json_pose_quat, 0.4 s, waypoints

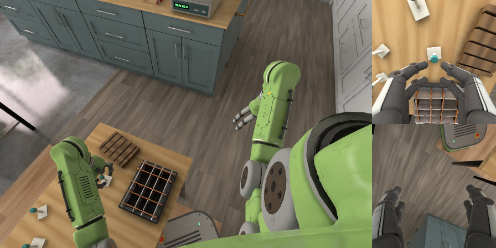R 384 -414 973, 0 0 -100, 19 98 0, 126, tips 18 -74 147, 18 74 147, -18 74 147, -18 -74 147. L 412 233 844, 0 0 -100, 77 -64 0, 24, tips 19 20 147, 18 -20 147, -18 -20 146, -18 21 147. Base. Camera 98 -23 1591, 51 -17 -84, -32 -95 0
{"right": {"position": [0.384, -0.414, 0.973], "rotation": [0.000, -0.096, -0.995, -0.002], "gripper": 0.126, "thumb": [0.018, -0.074, 0.147], "index": [0.018, 0.074, 0.147], "middle": [-0.018, 0.074, 0.147], "ring": [-0.018, -0.074, 0.147]}, "left": {"position": [0.412, 0.233, 0.844], "rotation": [0.000, 0.905, 0.425, -0.002], "gripper": 0.024, "thumb": [0.019, 0.020, 0.147], "index": [0.018, -0.020, 0.147], "middle": [-0.018, -0.020, 0.146], "ring": [-0.018, 0.021, 0.147]}, "base": [0.000, 0.000, 0.000]}

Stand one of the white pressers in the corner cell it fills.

{"left": {"position": [0.415, 0.236, 0.827], "rotation": [-0.001, 0.900, 0.435, 0.000], "index": [0.018, -0.021, 0.147], "middle": [-0.018, -0.021, 0.147], "ring": [-0.018, 0.020, 0.146]}, "base": [0.000, 0.000, -0.001]}
